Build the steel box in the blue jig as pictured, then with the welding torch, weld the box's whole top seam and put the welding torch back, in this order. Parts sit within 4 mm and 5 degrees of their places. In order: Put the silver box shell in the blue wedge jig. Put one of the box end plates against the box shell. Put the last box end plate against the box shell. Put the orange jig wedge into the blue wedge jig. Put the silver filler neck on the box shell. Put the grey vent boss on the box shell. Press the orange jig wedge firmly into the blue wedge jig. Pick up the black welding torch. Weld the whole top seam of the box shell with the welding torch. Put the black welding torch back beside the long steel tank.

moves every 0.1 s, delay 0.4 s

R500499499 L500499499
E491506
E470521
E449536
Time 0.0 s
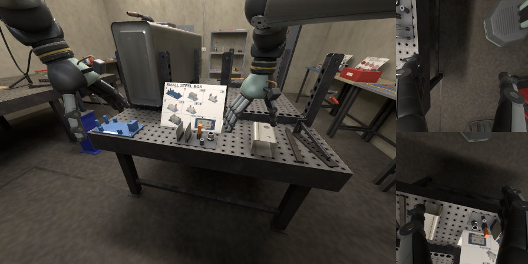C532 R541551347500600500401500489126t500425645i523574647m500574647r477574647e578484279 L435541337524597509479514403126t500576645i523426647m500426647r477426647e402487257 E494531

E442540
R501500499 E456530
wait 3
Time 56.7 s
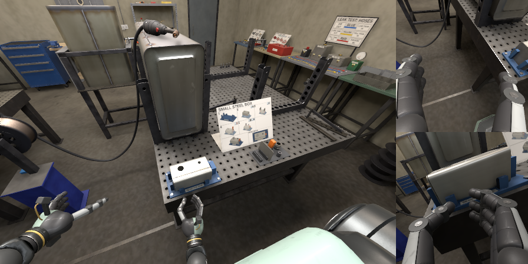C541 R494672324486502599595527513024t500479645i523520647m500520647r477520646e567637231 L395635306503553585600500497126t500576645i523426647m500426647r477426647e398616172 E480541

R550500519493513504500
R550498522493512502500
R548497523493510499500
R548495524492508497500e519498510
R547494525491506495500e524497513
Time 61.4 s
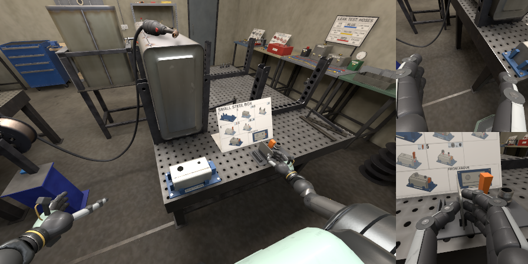C541 R611666388477513597597498523000t500489645i523507647m500507647r477509646e626602264 L395635306503553584600500497126t500576645i523426647m500426647r477426647e398616172 E480541

Rt500529483i500486493m500484493r500488494
Rt500530481i500484492m500483492r500486493
hold
Rt500528482m500482491
Rr500486493
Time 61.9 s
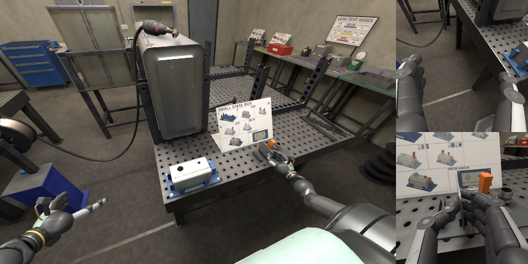C541 R611666388477513597597498523000t500490645i523506647m500506647r477507646e626602264 L395635306503553584600500497126t500576645i523426647m500426647r477426647e398616172 E480541

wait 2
R500487499
R498475498
R491469496
R481471491501500500500
R468477486e510483497
R458485482e505492496
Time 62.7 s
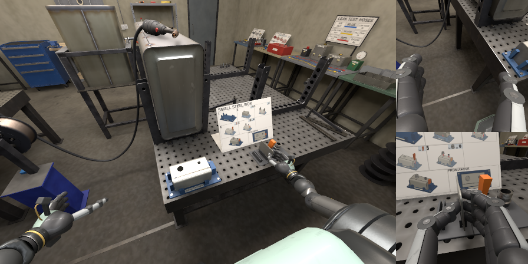C541 R611665387477513597597498523000t500491644i523505647m500506647r477506646e627600263 L395635306503553584600500497126t500576645i523426647m500426647r477426647e398616171 E480541

R452489480e501500493
R452488479e498506492
R453489479e496509492
R453490479e494513492
R452489479502500501500e491518491
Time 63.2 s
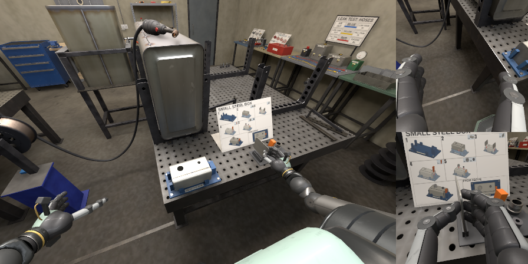C541 R598652382478513597597498523000t500492644i523505647m500506647r477506646e633590262 L395635306503553584600500497126t500576645i523426647m500426647r477426647e398615172 E480541

R453489480
R453490480501499500500
R453490479t500527483i500483491m500483492r500486493
R453489479
R452489479e477529490
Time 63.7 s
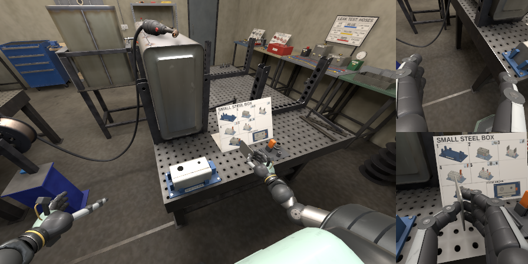C541 R570646371479512597598499522000t500492644i523505647m500506647r477506646e631595257 L395635306503553584600500497126t500576645i523426647m500426647r477426647e398616172 E480541

R452490480501500501500e473531490
R453490480e470531488
R453490479e467531487
R456490480502499500500
R466492485
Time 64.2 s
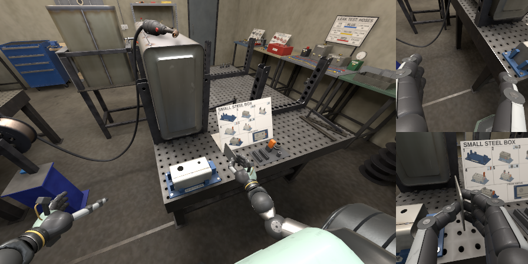C541 R545641360478511597598498522000t500492644i523505647m500506647r477506646e622609251 L395635306503553584600500497126t500576645i523426647m500426647r477426647e398616172 E480541

R479494490
R490497495
R498498498
R501499499
hold
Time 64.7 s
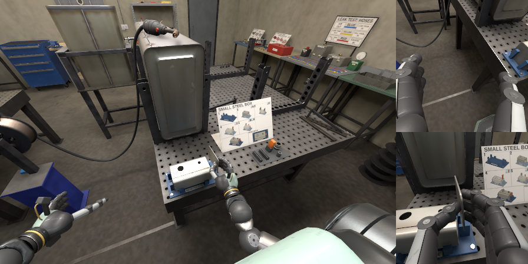C541 R524637351478510597598498522000t500492644i523505647m500506647r477506646e605624245 L395635306503553584600500497126t500576645i523426647m500426647r477426647e398616172 E480541

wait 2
R502499499
R502500499
hold
R501499499
hold
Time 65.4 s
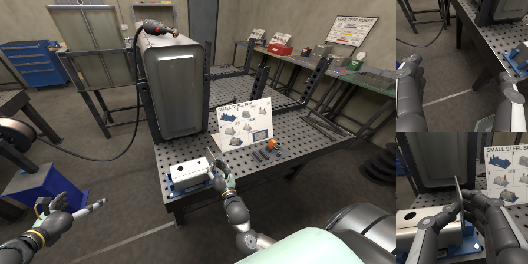C541 R522636351478510597598498522000t500492644i523505647m500506647r477506646e603626243 L395635306503553585600500497126t500576645i523426647m500426647r477426647e398616172 E480541

hold
R501506498500503502500
R502514498499504504500
R501518498499503503500
R499517499
R499517499
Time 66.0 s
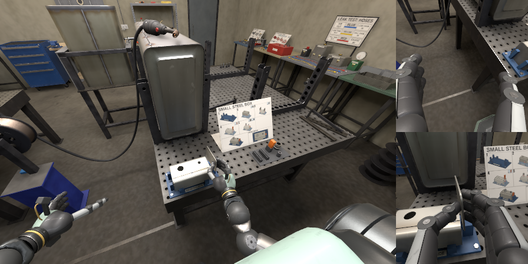C541 R522637351479510597598499522000t500492644i523505647m500506647r477506646e603626243 L395635306503553584600500497126t500576645i523426647m500426647r477426647e398616172 E480541

R499514499
R500508498
hold
hold
hold
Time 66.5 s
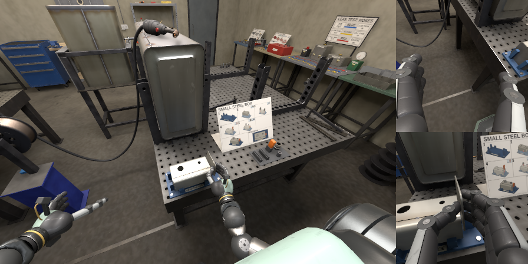C541 R522647350482511598598502518000t500492644i523505647m500506647r477506646e598628241 L395635306503553584600500497126t500576645i523426647m500426647r477426647e398616172 E480541

R501502500
R501507500501500499500
R501510499
R501513499
R501517499e497502503
R501519499
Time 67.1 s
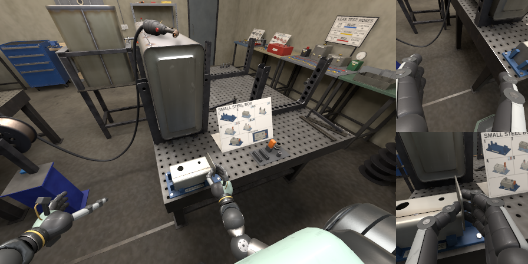C541 R522649350482511598598502518000t500492644i523505647m500506647r477506646e598629241 L395635306503553585600500497126t500576645i523426647m500426647r477426647e398616172 E480541

R501519500
R501518500
R501515500
R501510500
Rt500527484i500482490
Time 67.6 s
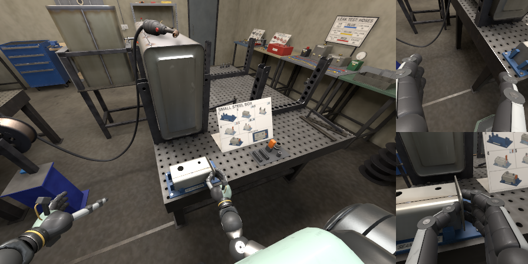C541 R522658350482510598598501518000t500492644i523505647m500506647r477506646e596630241 L395635306503553584600500497126t500576645i523426647m500426647r477426647e398616172 E480541

hold
hold
Rt500514493i500491495m500491496r500492496
Rt500500499i500500501m500499500r500499500
Rt500499500i500501500m500501500r500501500
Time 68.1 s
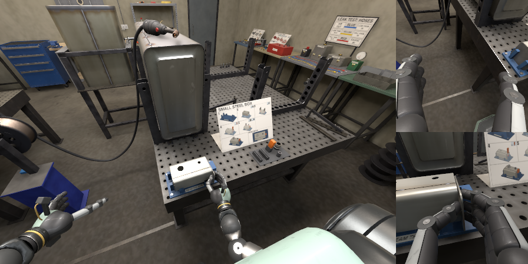C541 R522664350482510598598501518000t500492644i523505647m500506647r477506646e594631241 L395635306503553585600500497126t500576645i523426647m500426647r477426647e398616172 E480541

hold
Rt500499500i500501500m500501500r500501500
Ri500501500
Rt500495500i500505499m500505499r500505499
Rt500491500i500508499m500509499r500508500
Rt500490500m500508499r500507500
Rt500490501i500504500m500504500r500503501
R501499499t500491501
R503499492t500492502
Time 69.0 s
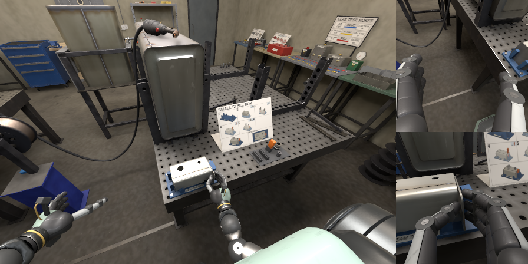C541 R522664350482510598598501518002t500489644i523509647m500509647r477509646e594631241 L395635306503553585600500497126t500576645i523426647m500426647r477426647e398616172 E480541

R506500484t500494502
R509503483499500500500t500502501
R512505486499499500500t500505500
R513509495499497500500t500506500
R511511503498497500500
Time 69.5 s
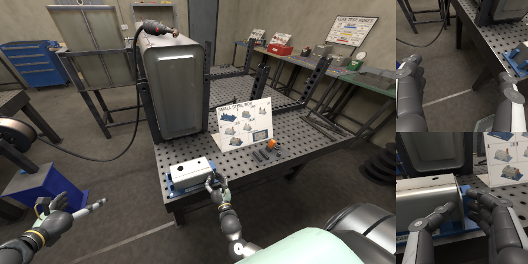C541 R522663349482510598598501518020t500478644i523515646m500516646r477515647e595630240 L395635306503553585600500497126t500576645i523426647m500426647r477426647e398616172 E480541

R506508509
R500503511
R496500511e498503511
R496499511e498503511
R497499510e497503507
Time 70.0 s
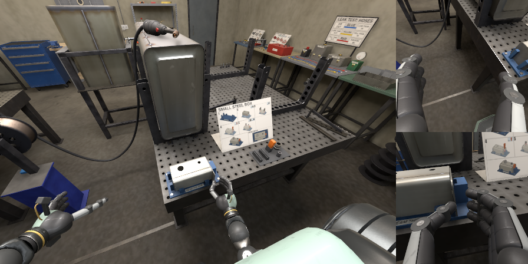C541 R527667345479512597598501521016t500482645i523515646m500516646r477515647e600627238 L395635306503553585600500497126t500576645i523426647m500426647r477426647e398616172 E480541

R498500509
R499500506
R501499500t500501499
R505495488
R509491477
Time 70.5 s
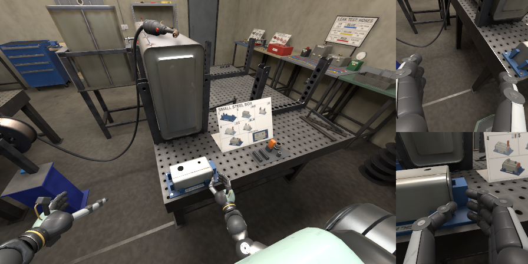C541 R526668350478513597598501522016t500482645i523515646m500516646r477515647e599628243 L395635306503553585600500497126t500576645i523426647m500426647r477426647e398616172 E480541

R510490473t500501500
R509492478
R505495487
hold
hold
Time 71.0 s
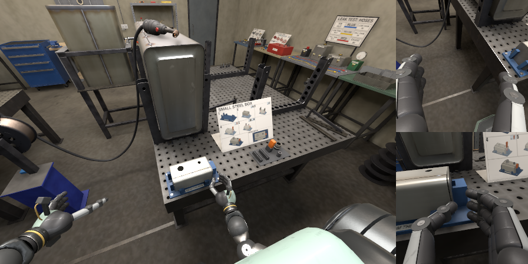C541 R527666347479513597598501521015t500483645i523515646m500516646r477515647e601627240 L395635306503553584600500497126t500576645i523426647m500426647r477426647e398616171 E480541

hold
hold
hold
Rt500497501i500505502m500503501r500505501
Rt500483505i500518504m500517504r500518504
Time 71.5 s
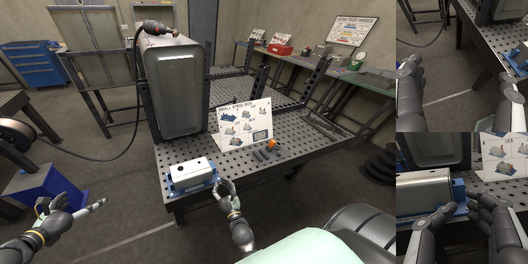C541 R530664341479513597598501521015t500483645i523515646m500516646r477515647e604624237 L395635306503553585600500497126t500576645i523426647m500426647r477426647e398616172 E480541

Rt500464506i500558499m500537505r500558499
Rt500449500i500568490m500549500r500568491
Rt500458497i500557484m500541496r500557484
Rt500474495i500531486r500530486
Rt500485495i500515491r500513491
Ri500511491r500512491
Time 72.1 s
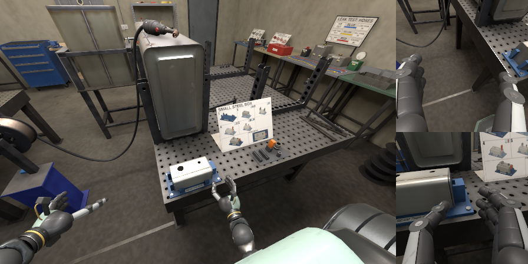C541 R530664341479513597598501521061t500462651i523552651m500541652r477552651e604624237 L395635306503553585600500497126t500576645i523426647m500426647r477426647e398616172 E480541

Ri500508493r500509493
R504496505499501499500t500501499m500498499
R510490515497502498500t500506500m500494500
R516484526496504497500t500509500m500491500
R520480534495506496500t500510500m500490500e507498520
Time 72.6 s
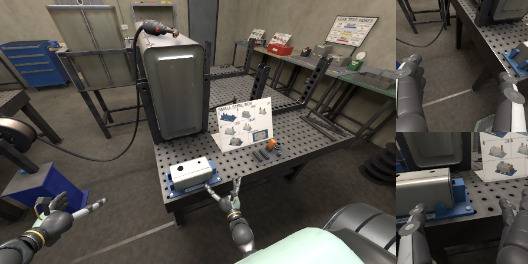C541 R530664341479513597598501521126t500426646i523599632m500573647r477599632e604624237 L395635306503553585600500497126t500576645i523426647m500426647r477426647e398616172 E480541

R523479538494507495500t500509499m500490499
R525478541493507494500t500508499m500490499
R526480546493508494500t500508501m500490500
R530484549493510494500t500506503m500490500
R535490552493511492500t500514507m500489500e496503533
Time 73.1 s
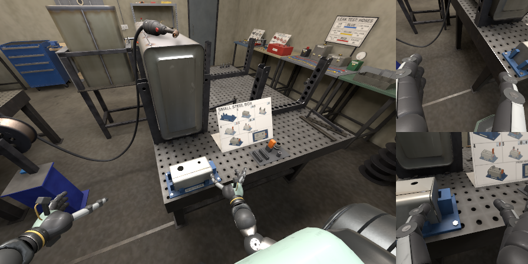C541 R537657354486520597599497514109t500435645i523602629m500562647r477602629e606623242 L395635306503553585600500497126t500576645i523426647m500426647r477426647e398616172 E480541

R538493554494510492500m500489500
R531494546494506493500m500488500
R529494540494504494500m500488500
R532494538494503495500m500488500
R534497535493501496500t500503500m500493500e510486521
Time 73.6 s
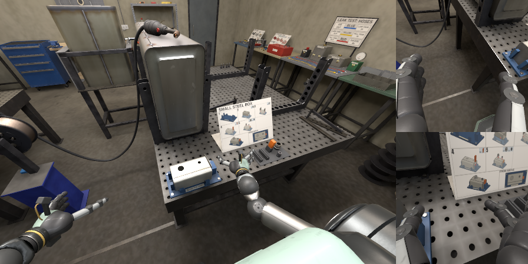C541 R551649377500534594599488505101t500427643i523602629m500546647r477602629e610621257 L395635306503553585600500497126t500576645i523426647m500426647r477426647e399616172 E480541

R539497535494499497500t500515502i500498502m500488498r500498502e513484517
R542498531495496498500t500508500i500501500m500499500r500501500e512485512
R546497527495495500500t500508499m500498500e512485509
R546496521495494502500t500507499m500500501e513483508
R549495517496493503500t500509499e516480507
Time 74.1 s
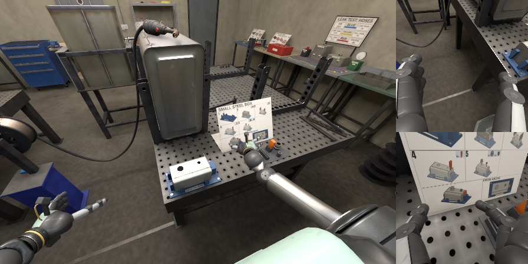C541 R567647398508544589598479502080t500432645i523602629m500530647r477602629e612617271 L395635306503553585600500497126t500576645i523426647m500426647r477426647e398616172 E480541

R549496511496492504500t500511500e517478506
R552497505496491506500t500512500e517476504
R552500498496491507500t500512500e516476502
R551503490495491509500t500512500
R546509482495491510500t500512500
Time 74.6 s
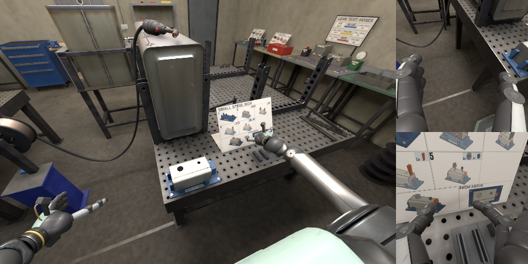C541 R592646411498551586597481514062t500446645i523603629m500526647r477602630e619608275 L395635306503553585600500497126t500576645i523426647m500426647r477426647e398615171 E480541

R536516483496492509500t500512500
R522525493496494507500m500498499r500501499
R508525504497496505500t500512497i500497503m500480493r500499501
R500520510499498502500t500501500i500499500m500501500r500501499
R497511508t500502500m500505501
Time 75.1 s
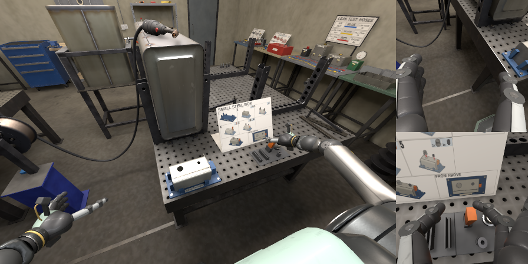C541 R618650407476556579595498531046t500463645i523603629m500526647r477602630e626597276 L395635306503553585600500497126t500576645i523426647m500426647r477426647e398616171 E480541

R497504502i500501499m500510503
Ri500502498r500502498
hold
Ri500504496
Ri500504496
